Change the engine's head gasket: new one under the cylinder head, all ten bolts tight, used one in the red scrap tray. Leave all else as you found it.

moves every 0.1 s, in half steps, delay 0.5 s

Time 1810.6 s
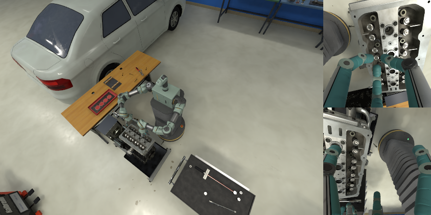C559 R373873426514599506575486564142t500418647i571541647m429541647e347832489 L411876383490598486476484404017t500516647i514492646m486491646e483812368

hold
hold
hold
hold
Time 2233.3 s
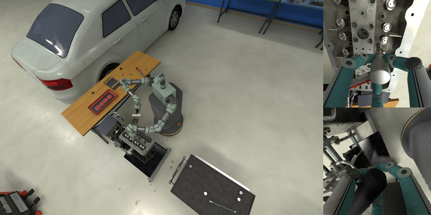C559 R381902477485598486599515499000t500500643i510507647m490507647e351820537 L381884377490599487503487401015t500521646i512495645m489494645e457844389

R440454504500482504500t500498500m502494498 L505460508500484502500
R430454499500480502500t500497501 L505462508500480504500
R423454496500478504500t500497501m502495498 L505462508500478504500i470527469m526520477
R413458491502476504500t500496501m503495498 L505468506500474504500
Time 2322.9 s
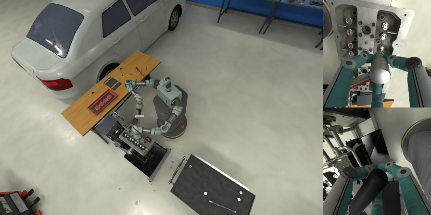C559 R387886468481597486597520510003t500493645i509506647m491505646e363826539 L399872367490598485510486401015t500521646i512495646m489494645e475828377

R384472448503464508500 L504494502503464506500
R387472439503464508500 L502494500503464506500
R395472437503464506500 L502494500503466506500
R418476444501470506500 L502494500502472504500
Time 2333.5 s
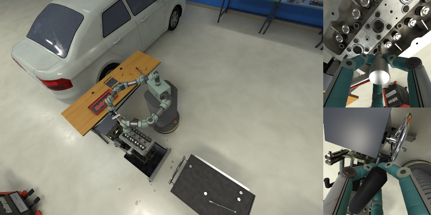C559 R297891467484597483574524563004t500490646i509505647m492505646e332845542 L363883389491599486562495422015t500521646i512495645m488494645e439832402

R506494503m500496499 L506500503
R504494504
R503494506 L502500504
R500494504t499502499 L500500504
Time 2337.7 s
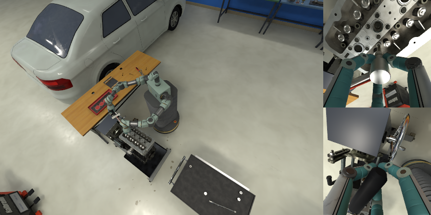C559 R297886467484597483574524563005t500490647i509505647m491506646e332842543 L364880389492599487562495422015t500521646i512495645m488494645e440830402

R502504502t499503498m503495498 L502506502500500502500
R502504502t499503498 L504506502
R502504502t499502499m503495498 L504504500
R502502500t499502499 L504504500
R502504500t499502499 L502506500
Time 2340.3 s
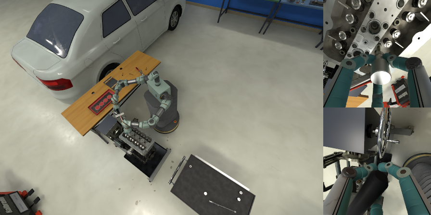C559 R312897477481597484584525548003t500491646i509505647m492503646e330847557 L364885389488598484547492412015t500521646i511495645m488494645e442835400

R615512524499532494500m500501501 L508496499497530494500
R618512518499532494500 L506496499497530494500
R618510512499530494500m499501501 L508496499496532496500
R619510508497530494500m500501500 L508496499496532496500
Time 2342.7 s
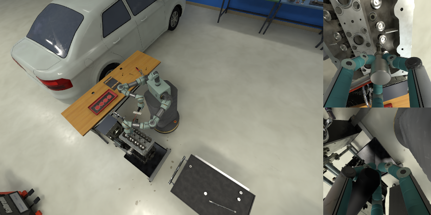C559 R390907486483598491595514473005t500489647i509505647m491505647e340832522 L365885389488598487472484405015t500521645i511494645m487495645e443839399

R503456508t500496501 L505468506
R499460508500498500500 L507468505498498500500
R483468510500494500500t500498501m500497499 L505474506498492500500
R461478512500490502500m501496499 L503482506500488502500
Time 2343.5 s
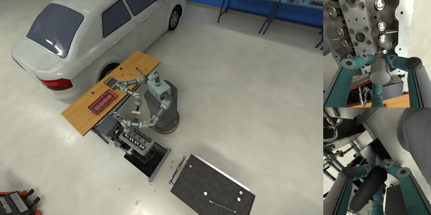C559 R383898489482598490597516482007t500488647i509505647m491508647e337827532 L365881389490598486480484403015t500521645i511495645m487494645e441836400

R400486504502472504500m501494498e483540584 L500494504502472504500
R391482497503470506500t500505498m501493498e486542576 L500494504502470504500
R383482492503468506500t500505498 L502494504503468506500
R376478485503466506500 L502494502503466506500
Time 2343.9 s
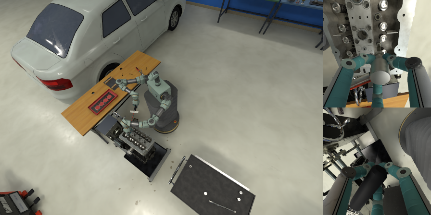C559 R371896491482598489598517492007t500487648i509505647m491508647e333829545 L365880389490599486492485401015t500521646i511495645m488494645e441834401

R373478477503464506500t500505497m500493498 L502494502503464506500
R374476471503464508500t500506497m500492498 L502494502503464506500
R378476465501464508500 L502494502505464506500
R381474456501464508500 L502494502505464506500
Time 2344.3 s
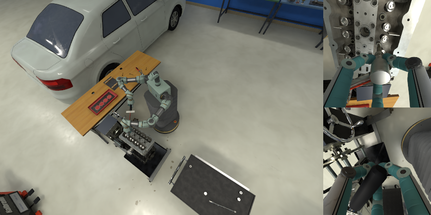C559 R353894490482598488598520510006t500488647i509505647m491507647e330835559 L365880389491599486509487401015t500521646i511495645m488494645e441833401

R384474448501464506500t500506498 L502494502505462506500
R388474443503464508500m500491499 L502494502503464506500
R395474439503466508500t500507497 L502494502503466506500
R410474443503470508500m500491498 L502494502503470506500
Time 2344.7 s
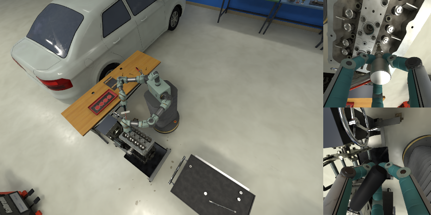C559 R333892487482597487593521529006t500488647i509505647m491507646e330839563 L364880389490598485528489405015t500521646i511495645m488494645e441832401

R433478453501478506500m501490497 L504494502502476504500
R456482466500484504500t500507497 L504494502502482502500
R471486475498488504500 L504492502500488502500
R480486482498492502500t500508497m501490497 L504492502500492502500
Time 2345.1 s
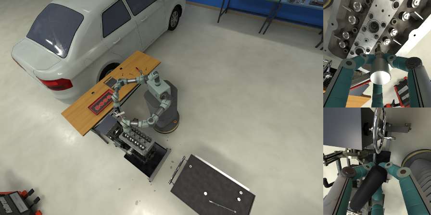C559 R310888476482597484583524551006t500488647i509505647m491507647e330843555 L364880389490598486551493414015t500521646i511495645m488494645e441831401

R489490489m501489497
Rt500508496
hold
hold
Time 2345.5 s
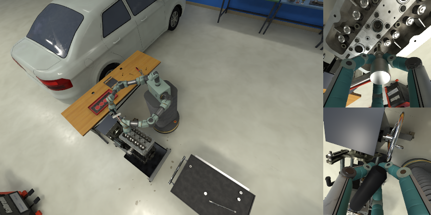C559 R300886470482597483576524561006t500489647i509505647m491507647e331843547 L364880389490599486560495420015t500521646i511495645m488494645e441830401

R504492504500502502500m501488497 L502498502500500502500
R504492504500502504500 L502502502500500504500
R504494502 L504506502t501466478i471527468m528520476
R504498500500502502500m501488497 L504506500
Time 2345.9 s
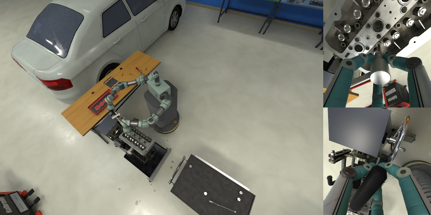C559 R297886467482597482574525563006t500489647i509505647m491507647e332843543 L364880389490598486562495422015t500521646i511495645m488494645e441830401

R504502500m501487497 L504506500
R502504500t500508497 L502506500
R502504502t500509496 L502504502
R502504502m502487496 L502504502
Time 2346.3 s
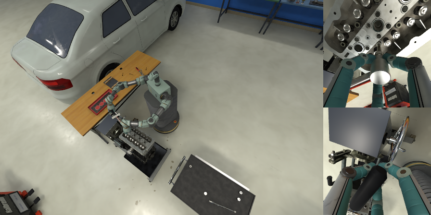C559 R297885468481597483573526563006t500489647i509505647m491506647e332843543 L364881389489598486563496422015t500521646i511495645m488494645e441830401

R502504502 L502506502
R502504500 L502506502
Rm502487496 L502504502
hold
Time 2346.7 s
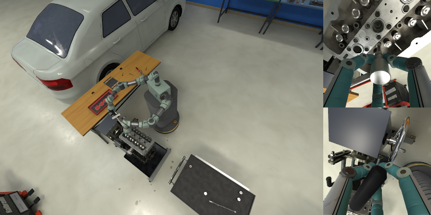C559 R297887467480597483573526563006t500489647i509505647m490506647e332844543 L364883389488598486563496422015t500521646i511495645m488494645e442832400

R504496502m502486496
R504496502t500510495
hold
hold
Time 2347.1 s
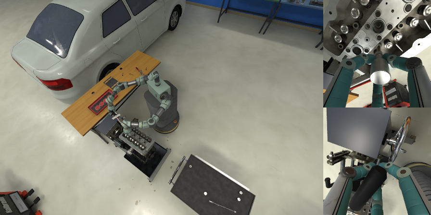C559 R297889467480597483573526563006t500489647i509505647m491506647e332845543 L364885389488598486563496422015t500521646i511495645m488494645e441833400

R515504510500506498500 L504496502500504500500
R530514521500512498500 L506496503498510500500
R548524533498518496500 L506498503496516500500
R560532540498522496500t500511495m501487496 L508498503494520499500
R575538546497524494500 L506498501494524499500
R586542549499526494500t500514494 L506496501496526496500
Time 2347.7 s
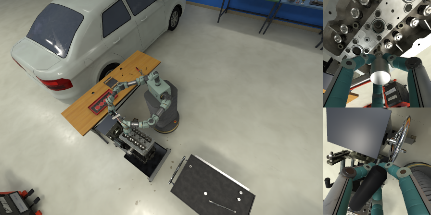C559 R297889467480597483573526563005t500489647i509505647m491506647e332845543 L364885389488598486563496422015t500521646i511495645m488494645e441833400

R594538551499528494500t500514494m499494498 L506496499496528496500
R598526550499528494500m499502501 L506496501498528496500
R603518547497528494500m499505502 L506496499496528496500
R605516543497528494500t500513494 L506496499498528496500
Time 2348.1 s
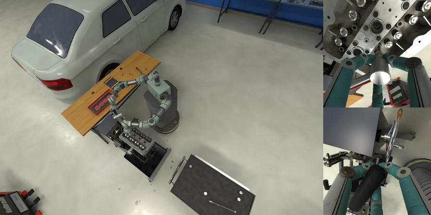C559 R304892472480596483579526555005t500486647i509505647m492503646e331847549 L364885389488598485555494417015t500521646i511495645m487495645e442834400

R609514539498528496500m500504501 L506496499496530496500
R610514535498528496500t500511495m501503501 L506496499498530496500
R614514530498528496500m501503500 L506496499496530496500
R615514526497528494500 L506496499498528496500
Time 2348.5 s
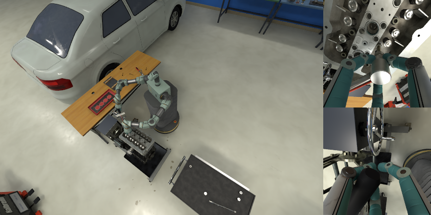C559 R318898480480597486588524541004t500490647i509505647m491499645e330848558 L364885389487598485541491409015t500521646i511495645m487495645e443835399

R619514522497528494500t500510496 L506496499496528496500e492502505
R620514518498526496500 L506496499498528496500
R624512513498526496500t500510496 L506496499496530496500
R624510509500526496500 L506496499498530496500
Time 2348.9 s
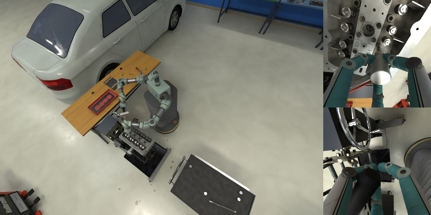C559 R336901486480597487595522523003t500491646i509505647m491505647e330845562 L365885389487598486523489403015t500521646i511495645m487495645e443836399

R621508505500526496500e512486418 L506496499498528498500
R615508502500526498500 L506496499498526498500i472529469m529518476
R606506497500522498500 L504496500498524498500
R598506496500520500500 L504496502498522498500
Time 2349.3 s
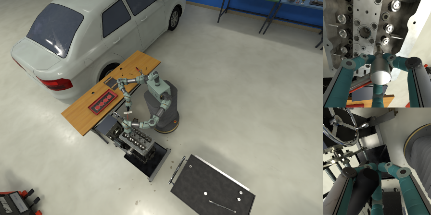C559 R350903489481598489598520508004t500490646i509505647m492505646e330843559 L365885389488598486509487401015t500521646i511494645m487495645e443836399

R590504493500518500500t500514494 L504496502498520498500
R582504493500516500500t500515494 L504496500498518498500
R576502492500514500500 L504496500498516498500
R571502491500512502500t500516493 L504496500498514498500
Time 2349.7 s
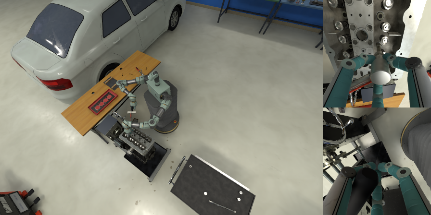C559 R368905489483598490598516491006t500487647i509505647m492505646e332839545 L365885389488598486491485401015t500521646i511494645m487495645e444837399

R565500491500510502500t500517493 L504496502498514500500
R561500492502510504500 L504496502500512500500
R557500492502508504500t500518493 L504496502500512500500m530517475
R555500492502508504500 L504496502500510500500
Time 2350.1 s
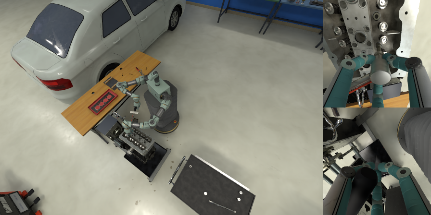C559 R378906488484598491597514482006t500487647i509505647m492505646e334837537 L365885389488598486482484403015t500521646i511494645m487495645e444837399

R546500493t500519492
hold
R528498497t500520491
hold
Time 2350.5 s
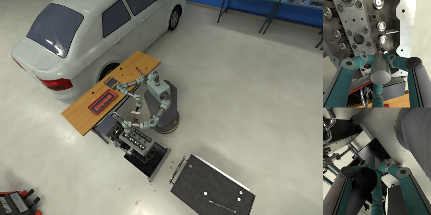C559 R385906487485598491596513476006t500487647i509505647m492505646e337836529 L365885389488598486476484404015t500521646i511494645m487495645e444838398

Rt500520491
R524496498
R504496504503494506500t500520491 L502496502500496500500
R475492509503488508500e485510532 L502496502500488500500
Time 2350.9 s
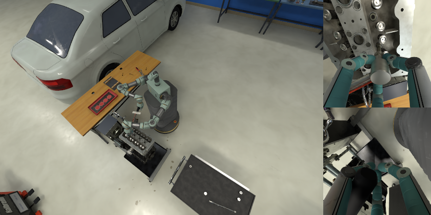C559 R388907486485598491596512473006t500488647i509505647m492505646e339835525 L365885389488598487473484405015t500521646i511494645m487495645e444838398

R451486515505480508500 L500494502500482500500
R439478516505478510500 L500492502502480500500
R455468515503482510500t500512494 L500488504502484500500
R479456510t500509495 L504480504
R497452508t500506496m500497500 L504474504
R505454508t500504497 L507468505
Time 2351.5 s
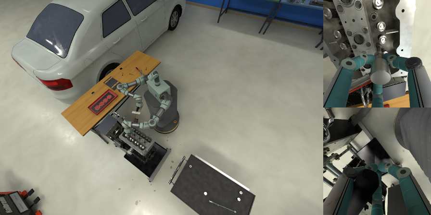C559 R384907487485598491597512477002t500494645i509506647m492506646e337836528 L365885388489598486477484404015t500521646i511495645m487495645e443837399

R493462507502496502500t500503497 L505472506498496500500
R475472507502492502500t500501498m501496499 L502478504500492502500
R452482507502488502500t500500499m501495499 L500486504500486502500
R439486508500484504500t500499500 L500492504500484502500
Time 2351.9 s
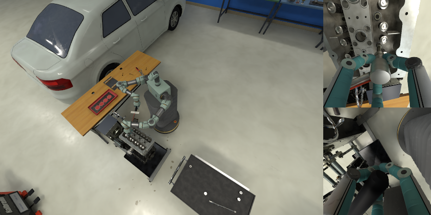C559 R377901489483598491598516486001t500498644i509508647m491508647e334833538 L365883389490599487486485402015t500521646i512495645m488494645e441835400

R428488507500480504500t500499500m501495499 L502494504500480502500
R420486504500478504500t500499500m501496498e487536566 L502494504500478504500
R409486499502474504500t500499500m501496498 L502494504500476504500
R401482496503472506500t500499500 L502494504502474504500
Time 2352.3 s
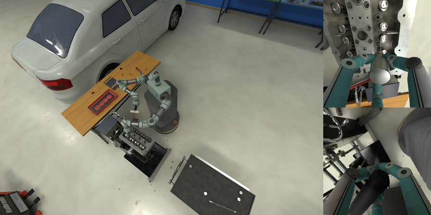C559 R374896490482598491598517490002t500496644i509507647m491507647e333830543 L365880389490599487490486402015t500521646i512495646m489494645e441833400

R391482491503470506500t500499500 L500492504502470504500
R386480486501468506500t500499500 L500492502503468506500
R398482483501472506500 L502494502501472506500
R422484484500478504500 L504496502500478504500
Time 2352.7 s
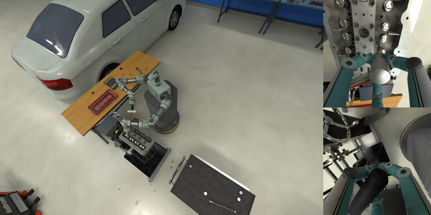C559 R362895491482598490598518501003t500493645i509506647m491506647e331833551 L365880389490599486501486401015t500521646i512495646m489494645e441833401

R448486487500484504500t500501500 L504494502500486502500
R465488490500488504500 L504494500502490502500
R471488491500490504500m500496500 L504494502500492502500
R475488493500492502500 L504494502500492502500
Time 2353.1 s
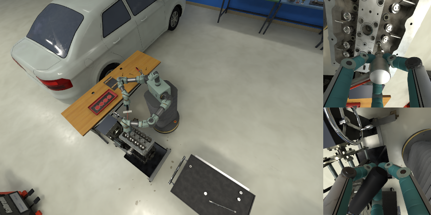C559 R343893489481598489596520520004t500490646i509505647m491505646e330838561 L365880390490599486519488403015t500521646i512495646m488494645e441831401

R483490496 L502494502i471528468m528519476
Rm501496499 L502494502500498500500
R500494500t500503499m502496499
hold
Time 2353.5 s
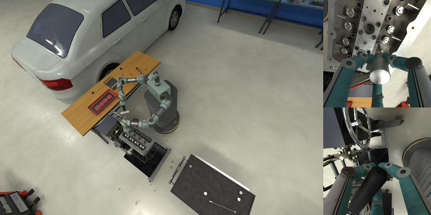C559 R332892486481597488593522530005t500489647i509505647m491505646e330841563 L364880389490599486529489405015t500521646i512495646m488494645e441831401

hold
R502496500500500498500m502496498 L504498500502500498500
R502498500502500496500t500503499 L504502498504500496500
R502502500 L502506498
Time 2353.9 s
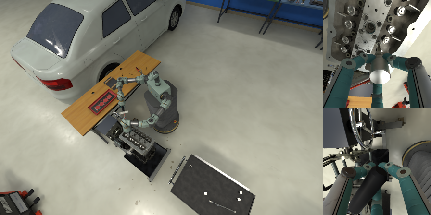C559 R329891485481597487592522532006t500489647i509505647m490505647e330842562 L364880389490598486532490406015t500521646i512495646m488494645e441831401

R502504500t500504498m502496498 L502508500
R502504500 L502506500
R502502500 L504504500
R502502500 L504502500
R502504500 L504504500
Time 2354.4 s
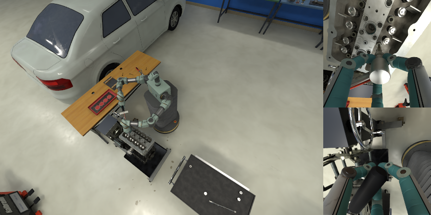C559 R329892485482598488592521533005t500489647i509505647m491505647e330842562 L364881389492599487532491406015t500521646i512495646m488494645e440831401

R502506500 L502506500
R502506500 L502506500i470527468m528520476
R502504502 L502504500
hold
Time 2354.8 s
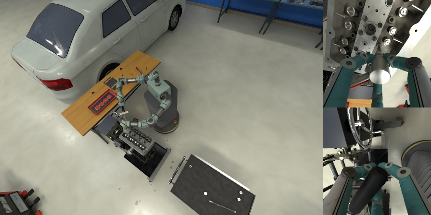C559 R329893485483598488592520533005t500490647i509505647m491505646e330843561 L364883389492599488532491406015t500521646i512495646m488494645e440832402

R502496502
Rm502495499
hold
R504496502
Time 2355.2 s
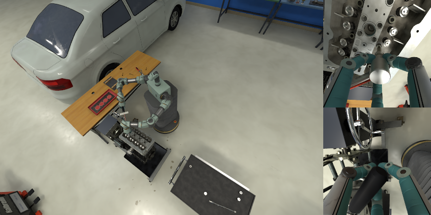C559 R329895484483598488592520533005t500490647i509505647m491505646e330844561 L364885388492599488532491406015t500521646i512495646m488494645e439834401

R519502506500506500500m502495498 L506496501498506500500
R537512512498512500500 L506496501496512502500
R558520516498516500500 L508498503494518505500
R572526519498520498500 L510496503494520505500
R588530517498522498500t500506498m500501501 L508496501494524503500
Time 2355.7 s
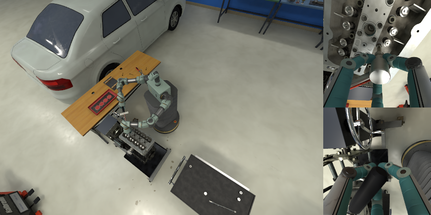C559 R329896485483598488592520533005t500490647i509505647m491506647e330845561 L364885389492599487532491406015t500521646i512495646m488494645e439834402

R600530518498524496500t500510496m499503501 L508496501496526500500
R614524516498526496500t500514495m499504501e502502464 L506496499496528498500
R622518515498526496500t500519494 L506496499496528498500
R630514513498526496500t500522493 L506496499496530498500
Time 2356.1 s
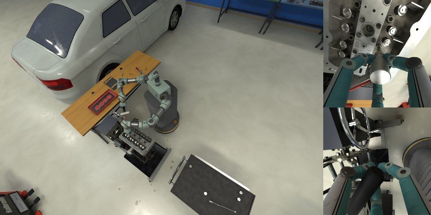C559 R335898486481597489594521525006t500484648i509505647m493501645e330845561 L364885389489598486524489404015t500521646i511495645m488495645e442834400

R632514508498526498500t500524492 L504496500498530498500
R629512505498526498500t500526490 L504496500498528498500
R625510501500524498500t500528489 L504496500498526498500
R614508498500520498500t500528489 L504496500498524498500i472529468m530517476
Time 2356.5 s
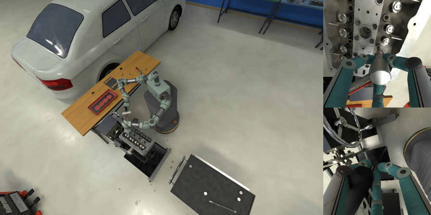C559 R348903488481598490598519510012t500478650i509505647m492505646e330844558 L365885389488598485510486401015t500521646i511494645m487495645e443835399

R608508495500518500500t500528488 L504496500498524498500
R598506494500516502500t500527488 L504496500498522498500
R594504492502516502500 L504496500498520498500
R586502491502514502500e531488414 L504496500498516500500
